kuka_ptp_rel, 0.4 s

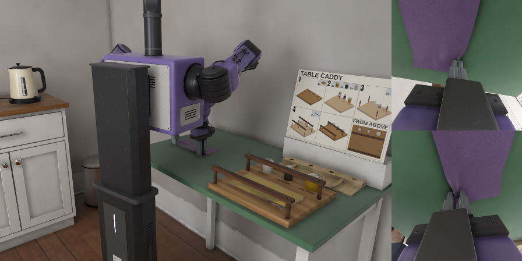R joints 109 -3 43 105 -68 -48 31, 368 13 13, 4 -1 -100, 98 -21 4, 15. L joints 107 45 40 117 -83 -58 -15, 407 204 16, 3 -1 -100, -98 20 -3, 2. Torso joints 781. Base. Camera -828 -827 567, 77 56 -29, 59 -81 1

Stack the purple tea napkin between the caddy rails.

R: PTP_REL {A1 -0.09, A2 0.18, A3 -0.02, A4 -0.49, A5 0.40, A6 -0.16, A7 -0.60}
R: GRIP(7.9)
L: GRIP(2.9)
